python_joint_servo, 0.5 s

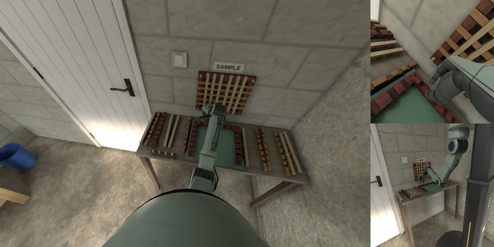R joints 16 30 85 15 -76 -23, 756 -121 87, 8 -1 -100, 99 13 8, 9, tips 19 35 149, 21 75 150, 8 53 90, -14 48 80. Torso joints 619. Base. Head 1 49. Camera 108 2 796, 65 1 -76, 2 -100 0
arm.servo_j([0.278, 0.520, 1.481, 0.258, -1.325, -0.394])
arm.gripper.move(0.009)
arm.move_thumb(0.019, 0.035, 0.149)
arm.move_index(0.021, 0.075, 0.150)
arm.move_middle(0.008, 0.053, 0.090)
arm.move_ring(-0.014, 0.048, 0.080)
torso.move(0.619)
base.move(0.000, 0.000, 0.000)
head.move(0.022, 0.856)

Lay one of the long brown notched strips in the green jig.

arm.servo_j([0.130, 0.541, 1.453, 0.424, -1.423, -0.680])
arm.gripper.move(0.007)
arm.move_thumb(0.019, 0.037, 0.149)
arm.move_index(0.020, 0.075, 0.150)
arm.move_middle(0.007, 0.052, 0.089)
arm.move_ring(-0.014, 0.048, 0.079)
head.move(0.022, 0.859)
